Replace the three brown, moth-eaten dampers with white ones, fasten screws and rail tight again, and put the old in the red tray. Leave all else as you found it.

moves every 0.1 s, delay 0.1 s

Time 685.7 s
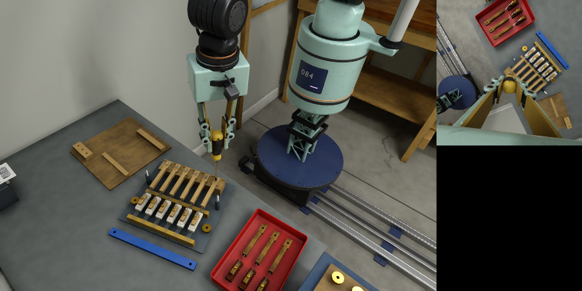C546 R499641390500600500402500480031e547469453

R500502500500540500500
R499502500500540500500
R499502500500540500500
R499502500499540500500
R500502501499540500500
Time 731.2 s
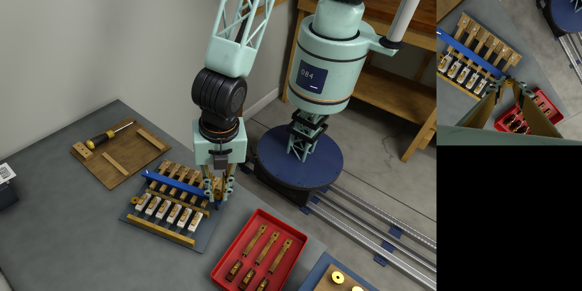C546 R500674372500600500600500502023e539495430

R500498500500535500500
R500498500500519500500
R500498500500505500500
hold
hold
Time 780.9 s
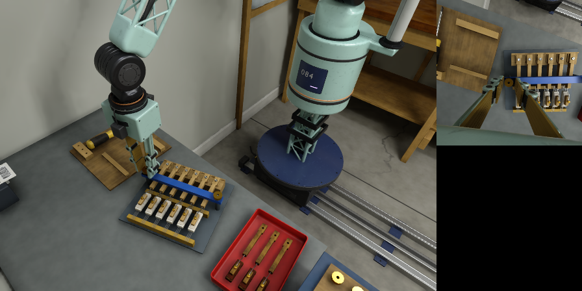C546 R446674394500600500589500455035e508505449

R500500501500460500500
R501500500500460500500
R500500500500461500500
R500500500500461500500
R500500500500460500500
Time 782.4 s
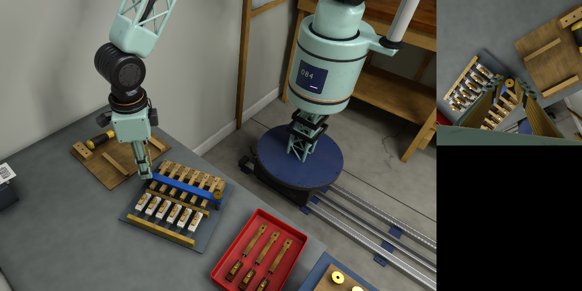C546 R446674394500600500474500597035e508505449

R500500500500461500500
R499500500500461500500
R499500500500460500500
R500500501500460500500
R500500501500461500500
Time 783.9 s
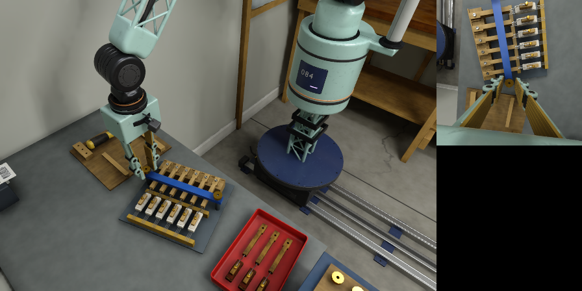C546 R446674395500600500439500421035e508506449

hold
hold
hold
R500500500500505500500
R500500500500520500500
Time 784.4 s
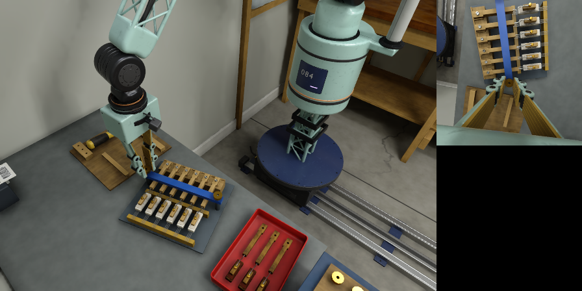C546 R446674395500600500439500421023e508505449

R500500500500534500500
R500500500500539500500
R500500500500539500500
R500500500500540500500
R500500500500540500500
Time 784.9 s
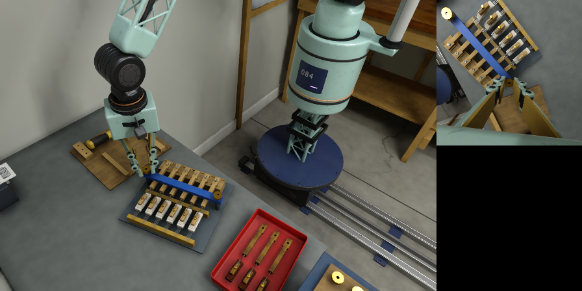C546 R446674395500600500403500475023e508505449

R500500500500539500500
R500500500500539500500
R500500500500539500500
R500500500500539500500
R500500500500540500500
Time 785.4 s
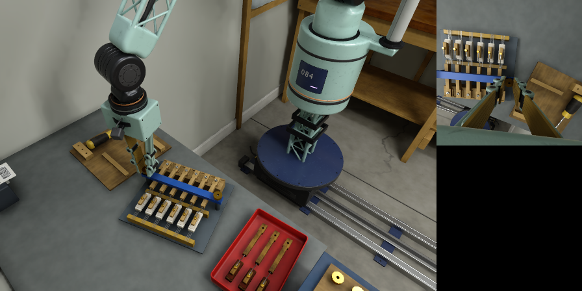C546 R446674395500600500412500548023e508505449

R500500500500540500500
R500500500500539500500
R500500500500539500500
R500500500500539500500
R500500500500539500500
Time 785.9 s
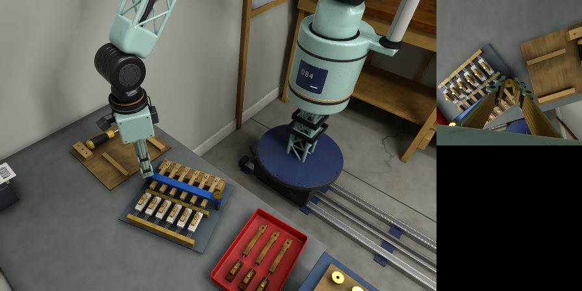C546 R446674395500600500471500596023e508505449

R500500500500539500500
R500500500500540500500
R500500500500540500500
R500500500500539500500
R500500500500539500500
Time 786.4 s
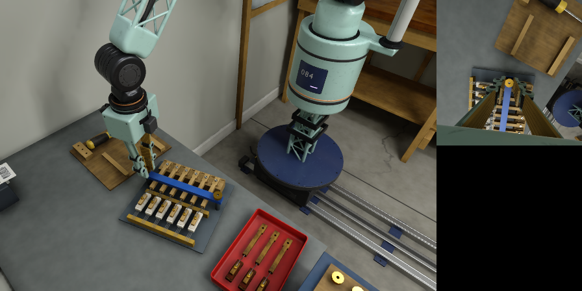C546 R446674395500600500545500589023e508505449

R500500500500539500500
R500500500500539500500
R500500500500540500500
R500500500500539500500
R500500500500539500500
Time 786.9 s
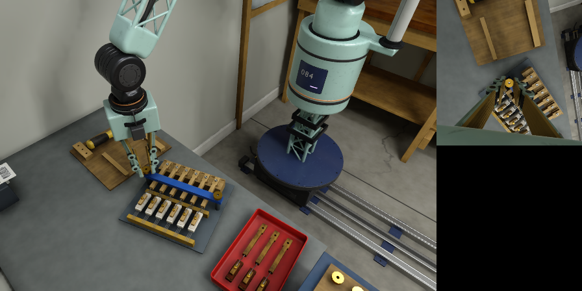C546 R446674395500600500594500533023e508505449

R500500500500540500500
R500500500500540500500
R500500500500539500500
R500500500500539500500
R500500500500531500512
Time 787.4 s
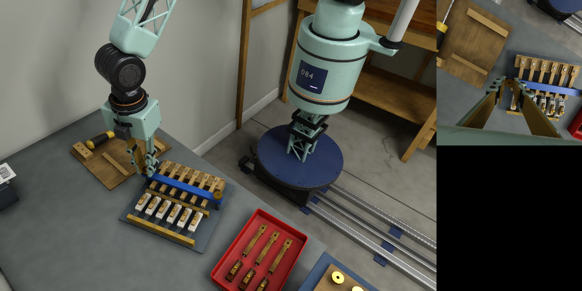C546 R446674395500600500591500459023e508505449

R500500500500516500500
hold
hold
hold
hold
R500500500500483500500
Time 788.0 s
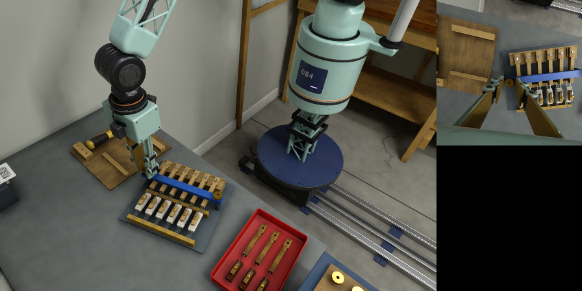C546 R446674395500600500580500440035e508506449

R500500500500466500500
R500500500500460500500
R500500500500461500500
R500500500500461500500
R500500500500461500500
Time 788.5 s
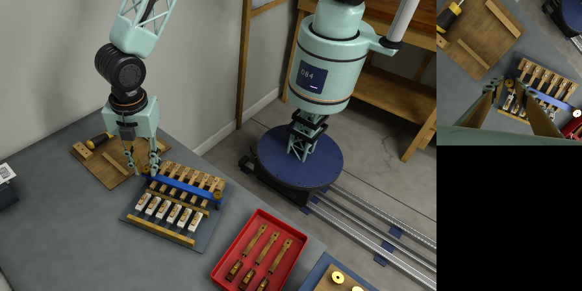C546 R446674395500600500600500499035e508505449

R500500500500461500500
R500500500500461500500
R500500500500461500500
R500500500500461500500
R500500500500461500500
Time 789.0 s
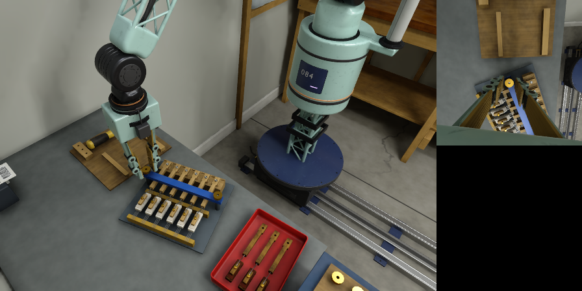C546 R446674395500600500573500568035e508505449

R500500500500461500500
R500500500500461500500
R500500500500460500500
R500500500500459500500
R500500500500460500500
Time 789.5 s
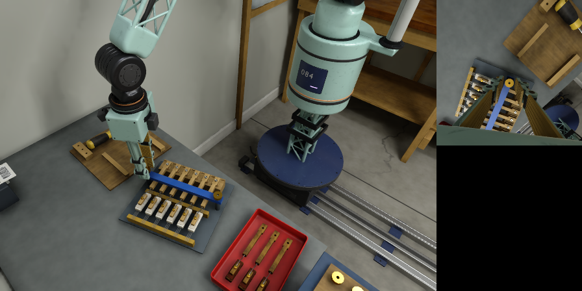C546 R446674395500600500505500600035e508505449

R500500500500460500500
R500500500500460500500
R500500500501459500500
R500500500501460500500
R500500500500460500500
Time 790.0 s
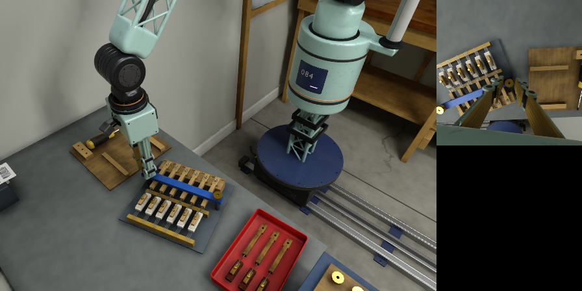C546 R446674394500600500433500574035e508506449

R500500500500460500500
R500500500500461500500
R500500500500461500500
R500500501500461500500
R500500500500461500500
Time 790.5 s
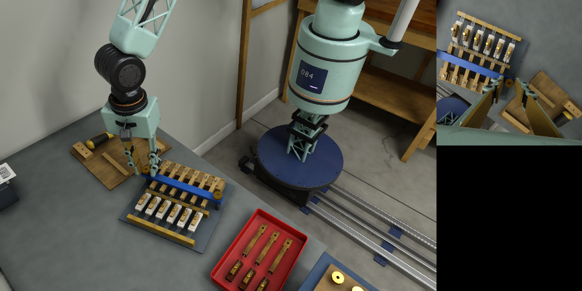C546 R446674395500600500400500507035e508506448

R500500500500461500500
R500500500500461500500
R500500500500461500500
R500500500500461500500
R500500500500462500500
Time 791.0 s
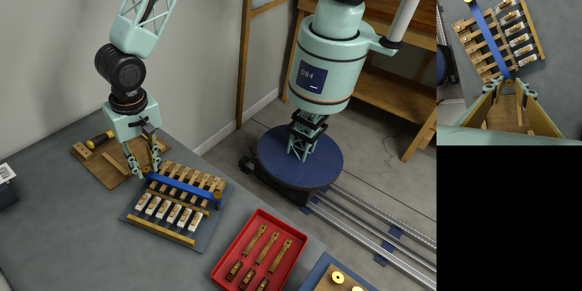C546 R446675395500600500423500436035e508506449

R500500500500462500500
R500500500500461500500
R500500500500461500500
R500500500500461500500
R500500500500464500479
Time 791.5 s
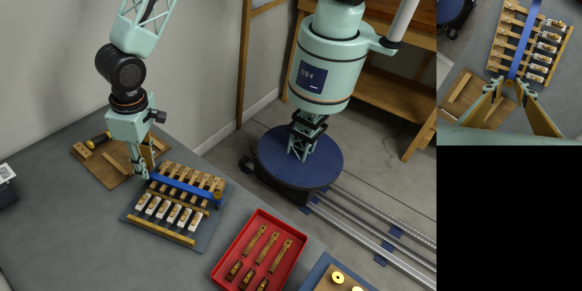C546 R446674395500600500487500401035e508505449

R500500500500478500500
hold
hold
hold
hold
R500500500500517500500
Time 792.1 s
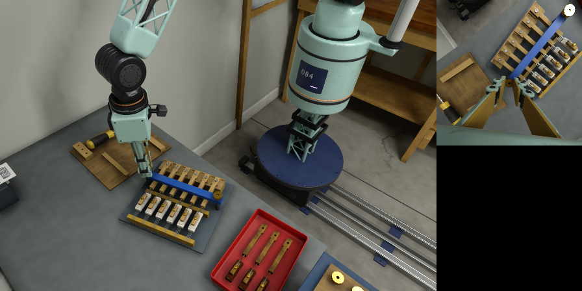C546 R446674395500600500514500401023e508505449

R500500500500533500500
R500500500500539500500
R500500500500539500500
R500500500500539500500
R500500500500539500500
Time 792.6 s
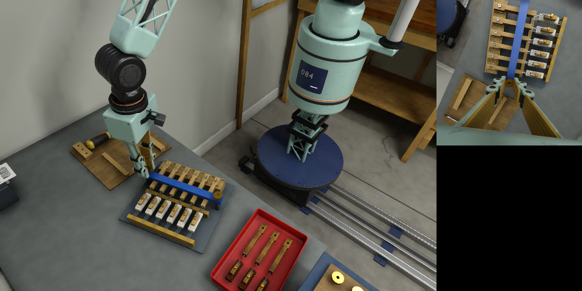C546 R446675395500600500460500408023e508505449

R500500500500539500500
R500500500500538500500
R500500500500538500500
R500500500500539500500
R500500500500539500500
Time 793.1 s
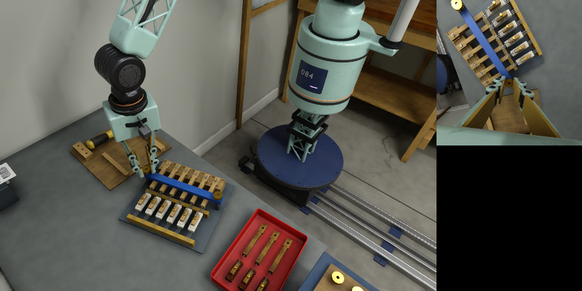C546 R446675395500600500408500460023e508506448

R500500500500539500500
R500500500500539500500
R500500500500539500500
R500500500500539500500
R500500500500540500500
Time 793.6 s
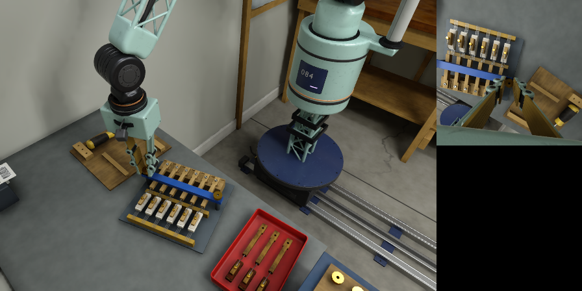C546 R446675395500600500404500527023e508506449

R500500500500540500500
R500500500500540500500
R500500500500540500500
R500500500500541500500
R500500500500540500500
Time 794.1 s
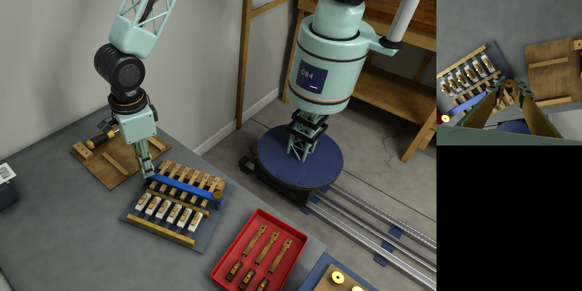C546 R446675395500600500457500590023e508506449

R500500500500540500500
R500500500500540500500
R500500500500540500500
R500500500500540500500
R500500500500540500500
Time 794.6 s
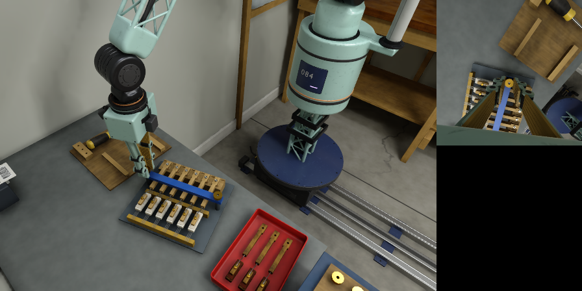C546 R446675395500600500534500594023e508506449

R500500500500540500500
R500500500500541500500
R500500500500540500500
R500500500500539500500
R500500500500538500500
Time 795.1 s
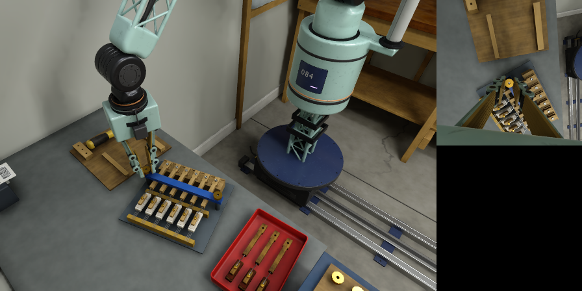C546 R446675395500600500590500543023e508505449

R500500500500539500500
R500500500500539500500
R500500500500539500500
R500500500500539500500
R500500500500535500512
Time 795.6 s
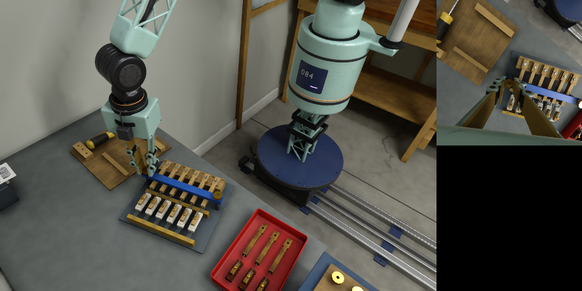C546 R446675395500600500595500470023e508505449

R500500500500520500500
R500500500500506500500
hold
hold
hold
R500500500500483500500
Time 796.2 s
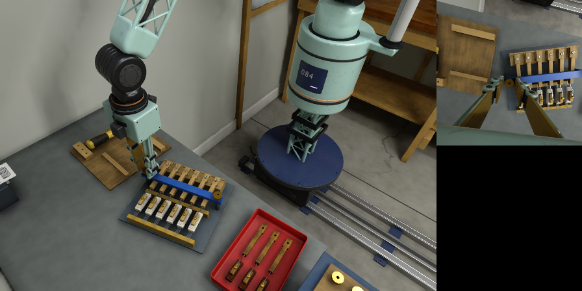C546 R446675395500600500580500440035e508505449

R500500500500466500500
R500500500500461500500
R500500500500460500500
R500500500500460500500
R500500500500460500500
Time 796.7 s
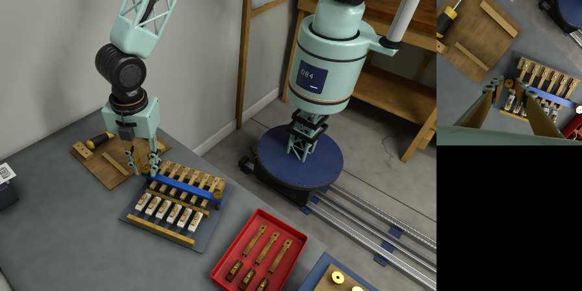C546 R446675395500600500600500493035e508505449

R500500500500459500500
R500500500500460500500
R500500500500460500500
R500500500500460500500
R500500500501460500500
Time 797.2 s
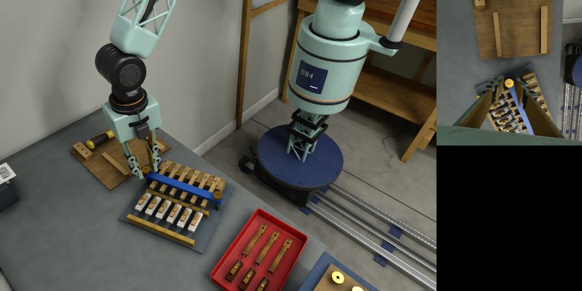C546 R446675395500600500576500565035e508505449

R500500500501460500500
R500500499500460500500
R500499500500460500500
R500499500500460500500
R500500500500460500500
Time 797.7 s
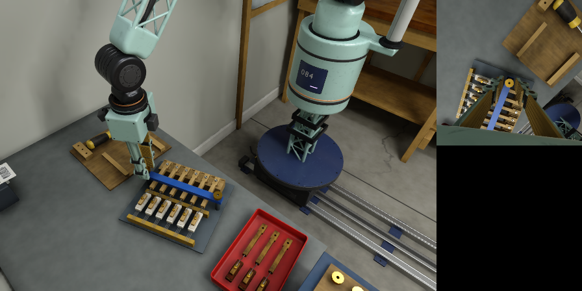C546 R446675395500600500508500600035e508506449

R500501500500460500500
R500500500500461500500
R500500500500461500500
R500500500500461500500
R500500500500462500500
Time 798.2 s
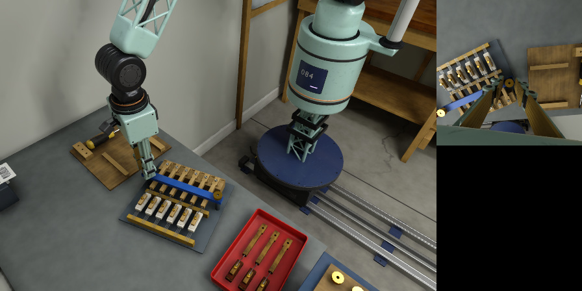C546 R446675395500600500436500577035e508505449

R500500500500461500500
R500500500500461500500
R500500500500462500500
R500500500500461500500
R500500500500461500500
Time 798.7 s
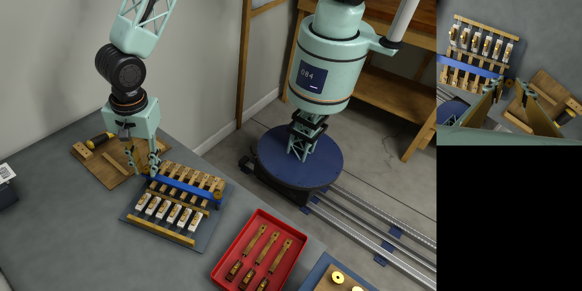C546 R446675395500600500401500513035e508505449

R500500500500461500500
R500500500500462500500
R500500500500462501500
R500500500500461500500
R500499500500461500500
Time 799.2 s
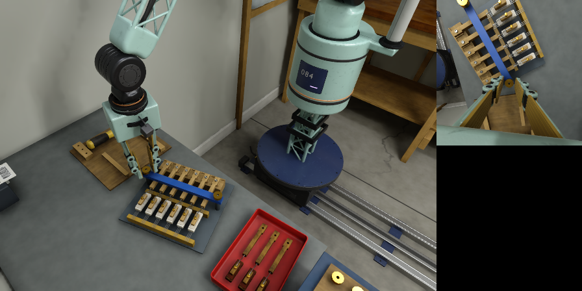C546 R446675395500600500415500448035e508505449

R499500500500461500500
R500500500500461500500
R500501500500462500500
R500501500500462500500
R500500500500465500479
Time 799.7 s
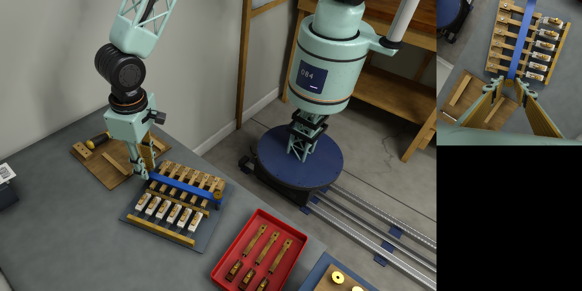C546 R446675395500600500481500402035e508506449

R500499500500480500500
R500499500500494500500
R500500499
R500500499500500500500
hold
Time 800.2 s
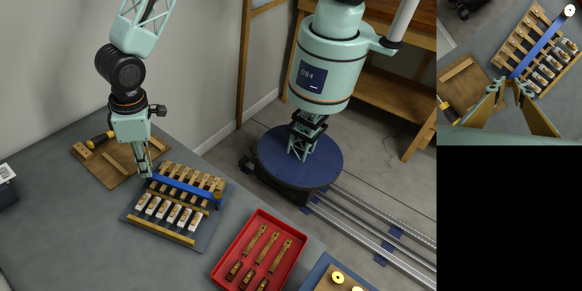C546 R446675395500600500515500401023e508506449

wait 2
R500500499500517500500
R500500499500534500500
R500500499500539500500
R500500499500540500500
R500500499500540500500
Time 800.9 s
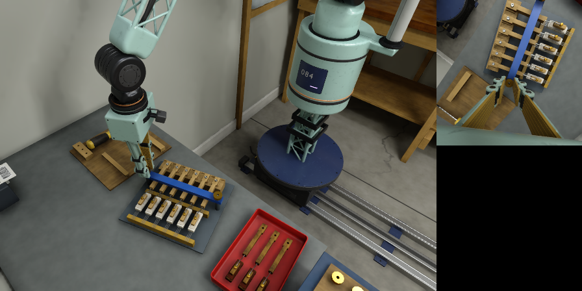C546 R446675395500600500476500403023e508506449

R500500499500540500500
R500500499500540500500
R500500499500540500500
R500500499500539500500
R500500499500540500500
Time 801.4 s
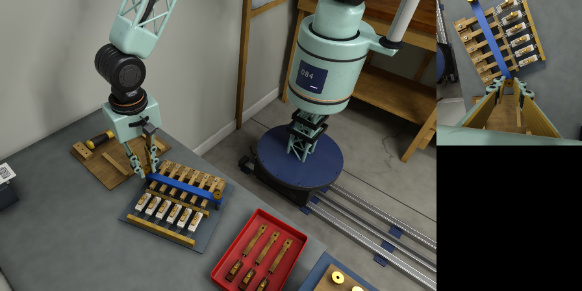C546 R446675395500600500416500447023e508506449

R500500499500540500500
R500500499500540500500
R500500499500540500500
R500500499500539500500
R500500499500539500500
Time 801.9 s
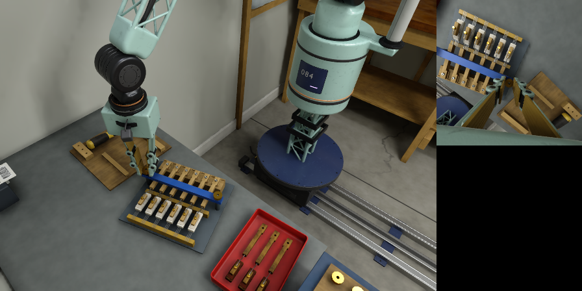C546 R446675395500600500401500512023e508506449

R500500499500540500500
R500500499500540500500
R500500499500540500500
R500500499500540500500
R500500499500540500500
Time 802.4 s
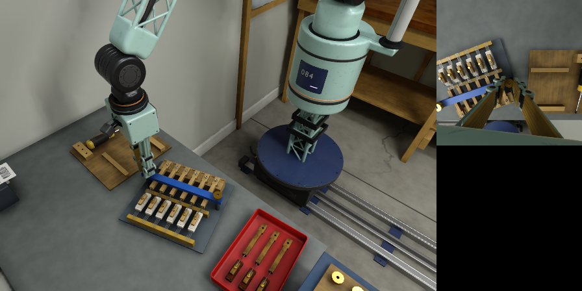C546 R446675395500600500435500576023e508506449

R500500499500541500500
R500500499500541500500
R500500499500541500500
R500500499500541500500
R500500499500542500500
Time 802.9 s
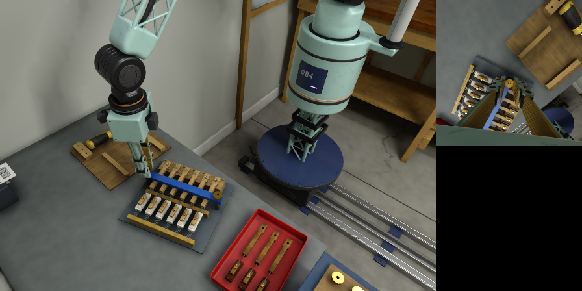C546 R446675395500600500506500600023e508506449

R500500499500541500500
R500500499500541500500
R500500499500541500500
R500500499500541500500
R500500499500541500500
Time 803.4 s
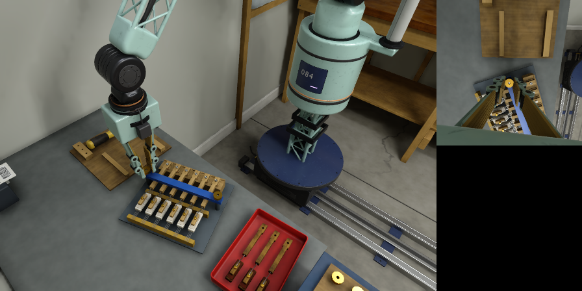C546 R446675395500600500575500566023e508506449

R500500499500541500500
R500500499500541500500
R500500499500541500500
R500500499500541500500
R500500499500540500500
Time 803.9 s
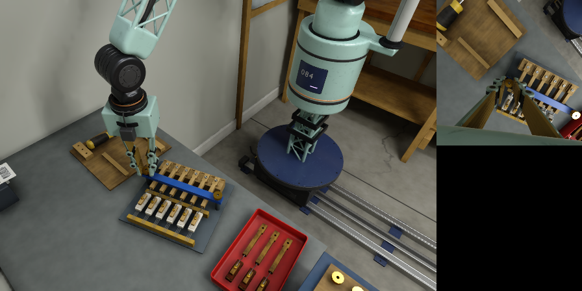C546 R446675395500600500599500487023e508506449

R500500499500536500512
R500500499500522500500
hold
hold
hold
